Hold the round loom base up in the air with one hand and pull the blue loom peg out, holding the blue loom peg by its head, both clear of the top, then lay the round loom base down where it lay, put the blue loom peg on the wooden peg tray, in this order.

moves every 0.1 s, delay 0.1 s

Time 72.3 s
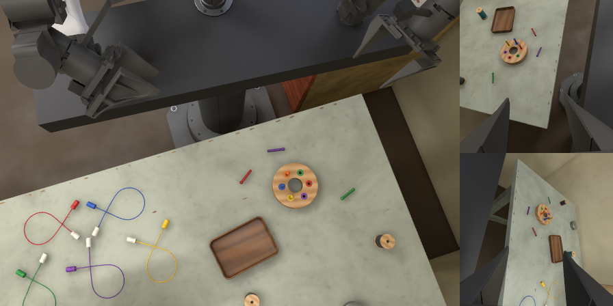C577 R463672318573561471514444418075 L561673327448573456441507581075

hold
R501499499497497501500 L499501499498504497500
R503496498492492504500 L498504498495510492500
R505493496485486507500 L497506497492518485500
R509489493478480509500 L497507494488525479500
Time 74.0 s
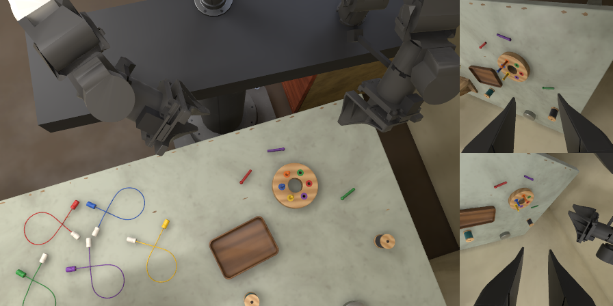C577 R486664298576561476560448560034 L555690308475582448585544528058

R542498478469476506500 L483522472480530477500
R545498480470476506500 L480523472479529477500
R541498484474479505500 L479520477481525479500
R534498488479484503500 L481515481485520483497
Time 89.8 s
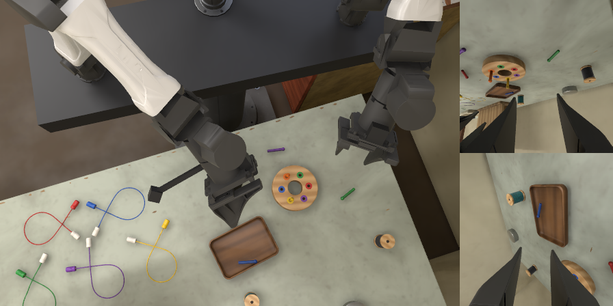C577 R497698260546566440497568573040 L556695291473572436594505466056

hold
hold
hold
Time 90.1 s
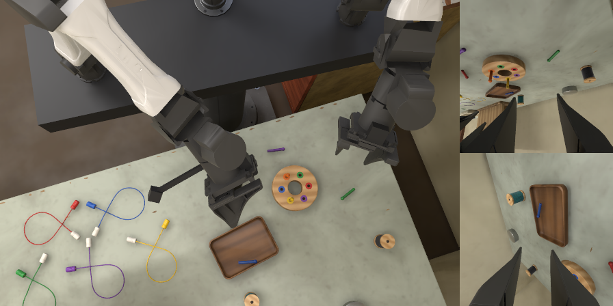C577 R497698260546566440497568573040 L556695291473572436594505466056

hold
hold
hold
hold
hold
hold
hold
hold
hold
hold
hold
hold
hold
hold
hold
hold
hold
hold
hold
hold
hold
hold
hold
hold
hold
hold
hold
hold
hold
hold
hold
hold
hold
hold
hold
hold
hold
hold
hold
hold
hold
hold
hold
hold
hold
hold
hold
hold
hold
hold
R499499501
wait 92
done
